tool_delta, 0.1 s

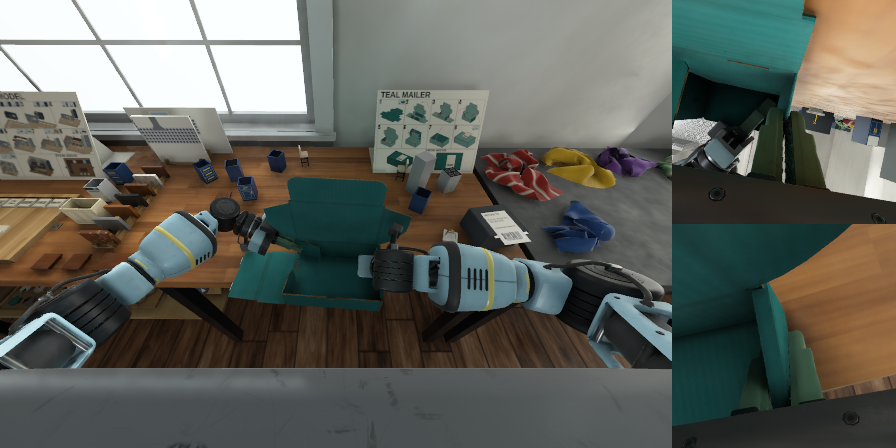R 111 535 305, 4 85 53, 100 0 -8, 9. L -104 518 356, 88 44 -17, 19 0 98, 5. Base. Head 0 50. Camera 1361, 0 76 64, 100 0 0

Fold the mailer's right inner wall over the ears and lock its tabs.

R489503518500499500515 L500501501501500500495 B500500500
